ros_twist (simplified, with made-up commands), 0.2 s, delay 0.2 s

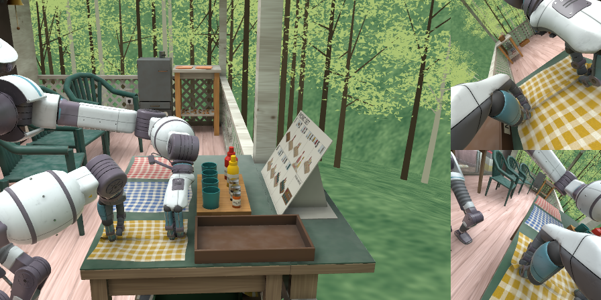R 624 -85 20, 0 -1 -100, -29 96 0, 0, tips 21 41 153, 30 59 154, 5 60 154. L 796 -33 20, 1 0 -100, -28 96 0, 0, tips 22 -56 152, 30 -74 153, 6 -60 154. Base. Camera 1215 -1056 633, -24 92 -31, 97 26 1

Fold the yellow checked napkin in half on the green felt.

right_twist: {linear: {x: 0.001, y: 0.005, z: 0.035}, angular: {x: 0.00, y: 0.00, z: 0.00}}
right_gripper: {position: 0.000}
right_thumb: {thumb_x: 0.000, thumb_y: 0.000, thumb_z: 0.000}
right_index: {index_x: 0.000, index_y: 0.000, index_z: 0.000}
right_middle: {middle_x: 0.000, middle_y: 0.000, middle_z: 0.000}
left_twist: {linear: {x: -0.001, y: 0.000, z: 0.039}, angular: {x: 0.00, y: 0.00, z: 0.00}}
left_gripper: {position: 0.000}
left_thumb: {thumb_x: -0.002, thumb_y: -0.002, thumb_z: 0.005}
left_index: {index_x: 0.000, index_y: 0.000, index_z: 0.000}
left_middle: {middle_x: 0.000, middle_y: 0.000, middle_z: 0.000}
cmd_vel: {linear: {x: 0.000, y: 0.000}, angular: {z: 0.00}}
